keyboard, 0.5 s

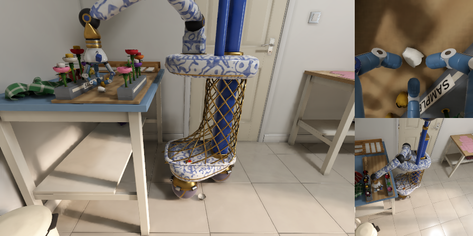R -340 164 766, 0 100 0, -100 0 0, 36, tips 0 -26 133, 23 13 133, -22 13 133. Base. Camera 1015, 0 39 92, 100 -1 0

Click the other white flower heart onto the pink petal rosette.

> f24 s1
